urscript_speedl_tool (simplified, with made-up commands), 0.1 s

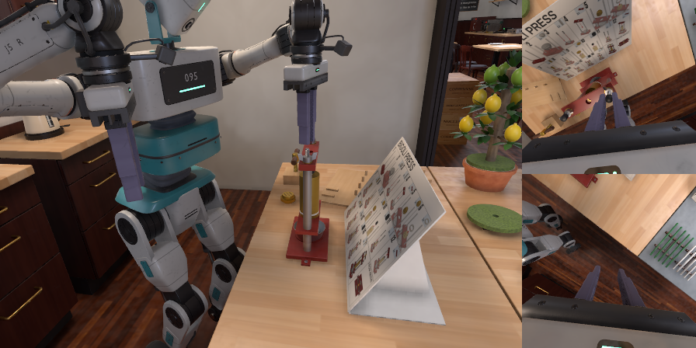R -218 222 477, 0 100 0, 27 0 -96, 42. L 94 237 731, 0 100 0, -53 0 -85, 16. Base. Camera 571, -2 41 91, 100 6 0

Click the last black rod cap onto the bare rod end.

right: speedl(in_tool([0.000, 0.000, 0.000, 0.00, 0.00, 0.00]), a=5)
right: rq_move(171)
left: speedl(in_tool([0.006, 0.002, 0.045, 0.00, 0.00, 0.00]), a=5)
left: rq_move(255)
set_base([0.000, 0.000, 0.00])
